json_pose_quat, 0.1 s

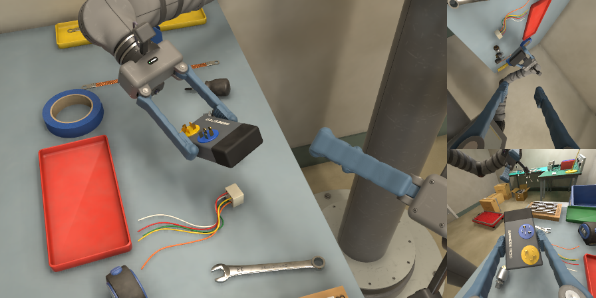R 512 39 129, -28 87 -41, 95 30 -1, 69. L 437 248 248, 19 -95 -23, 68 -4 73, 62. Camera 731 523 685, -30 -60 -74, -88 47 -2
{"right": {"position": [0.512, 0.039, 0.129], "rotation": [0.441, -0.498, -0.677, -0.316], "gripper": 0.069}, "left": {"position": [0.437, 0.248, 0.248], "rotation": [0.598, 0.703, 0.348, -0.163], "gripper": 0.062}}

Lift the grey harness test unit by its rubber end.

{"right": {"position": [0.500, 0.066, 0.145], "rotation": [0.490, -0.422, -0.693, -0.319], "gripper": 0.050}, "left": {"position": [0.446, 0.236, 0.247], "rotation": [0.581, 0.755, 0.277, -0.123]}}
